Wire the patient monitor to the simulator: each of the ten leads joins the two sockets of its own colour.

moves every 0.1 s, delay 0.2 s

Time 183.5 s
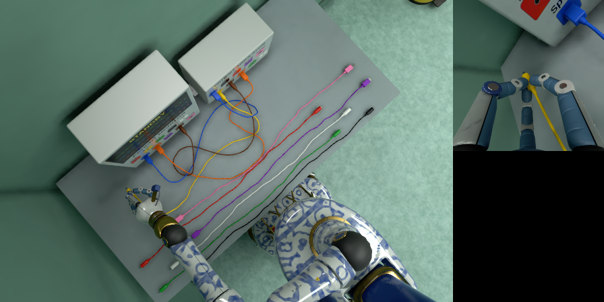C586 R418792233434558548547581465007t500491644i512503645m488504645e514726153

R534479520500502500500e510488493
R533484526501503499500e504494498
R530491532501503499500e498500503
R526498536500503500500e491507509
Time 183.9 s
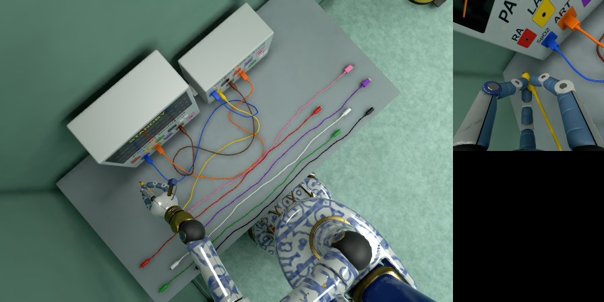C586 R433782240435558550546581464007t500491644i512503645m488504645e520721147

R521503538500503500500
R510509533
R499514526500501500500
R494514517
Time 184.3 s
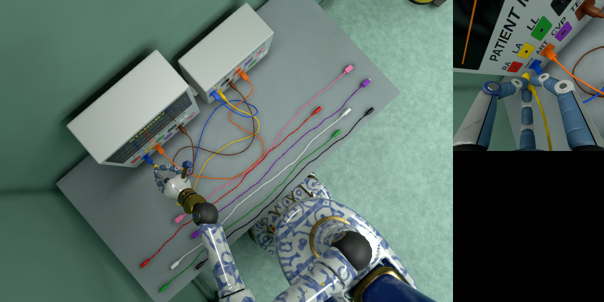C586 R443782255438558552545581462007t500491644i512503645m488504645e517723150

R494510510
R497505505i487498494
hold
hold
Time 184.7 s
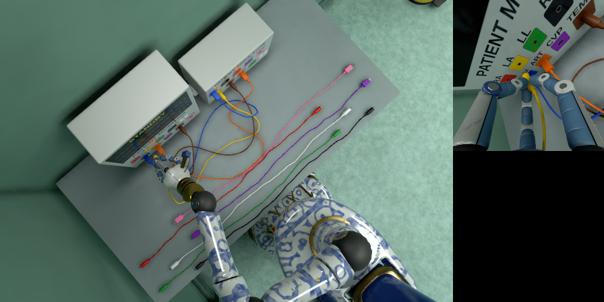C586 R441787261438558553544581462007t500491644i512503645m488504645e512727156

Rt500501500m512498494
R500500500t500502499i486497492m514497493
R498500501501501500500t500503498i484496491m515496492
R496501501501502500500
R495501502500502500500i484496491m516496491
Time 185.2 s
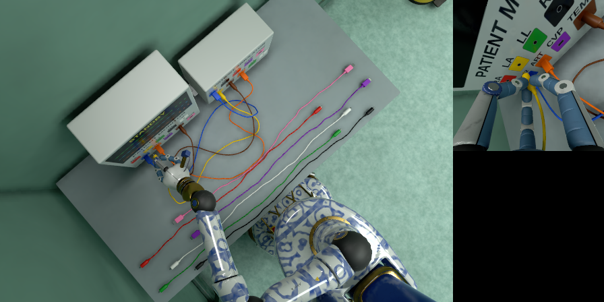C586 R441787262438558553544581462007t500491644i512504645m488504645e511728157

R495500504500502500500e498502503
R496500505t500502499
R496500504
R496500504
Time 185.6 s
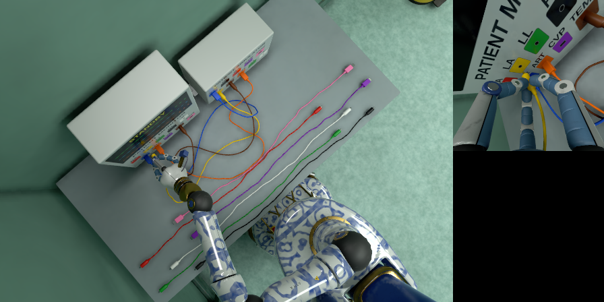C586 R439788263440558555543582461006t500491644i512503645m488503645e511728158

R497500505
R497499505
R497499504i483496491
R497499503
